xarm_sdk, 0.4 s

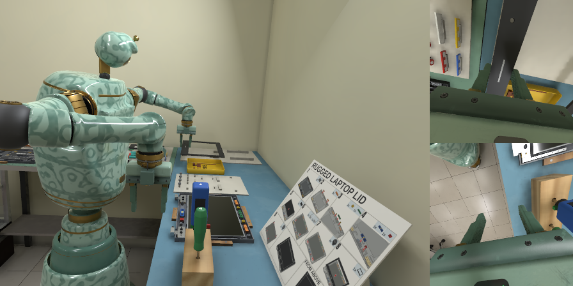R 360 -362 145, 1 0 -100, 99 13 1, 66. L 310 625 91, -2 1 -100, 99 13 -1, 41. Base. Camera 550 -1070 488, -4 98 -21, 100 5 7
right.set_servo_cartesian([360.1, -361.5, 145.4, 179.7, 0.2, 97.3])
right.set_gripper_position(509)
left.set_servo_cartesian([309.6, 625.3, 91.3, -179.2, -0.6, 97.2])
left.set_gripper_position(315)
base.move(0.0, 0.0, 0.0)

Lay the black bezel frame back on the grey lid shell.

right.set_servo_cartesian([360.0, -361.6, 145.6, 179.7, 0.1, 97.3])
left.set_servo_cartesian([319.3, 525.2, 92.0, -179.2, 0.0, 97.2])
left.set_gripper_position(238)
